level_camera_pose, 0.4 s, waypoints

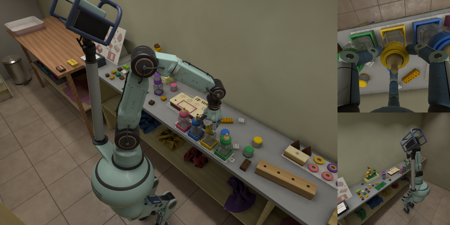R 181 871 826, -1 100 0, -6 0 100, 48, tips 0 -31 146, 30 16 146, -27 16 146. Base. Camera 1001, -3 67 74, 100 5 0
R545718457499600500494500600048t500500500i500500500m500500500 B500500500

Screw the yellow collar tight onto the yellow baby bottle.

R545718457499600500571501570033t500513496i483493494m515492495
